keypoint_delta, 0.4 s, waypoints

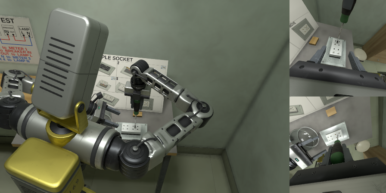R 22 727 719, 0 100 -1, 99 0 -15, 29. L -71 826 718, 88 47 -1, -1 0 -100, 72. Base. Camera 925, 6 68 73, 100 -8 0

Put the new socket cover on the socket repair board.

R501507499528500496471500505 L500500500 B500500500
